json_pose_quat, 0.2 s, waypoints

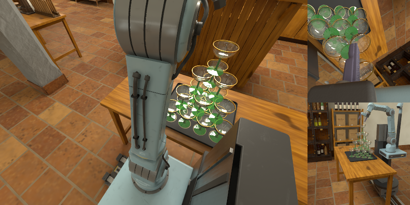R 112 -456 532, -4 -41 -91, -16 -90 41, 72. Base. Camera -23 117 706, 31 -57 -76, -88 -48 0
{"arm": {"position": [0.112, -0.456, 0.532], "rotation": [0.211, 0.974, -0.083, -0.004], "gripper": 0.072}, "base": [0.000, 0.000, 0.000]}

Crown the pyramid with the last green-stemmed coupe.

{"done": true}
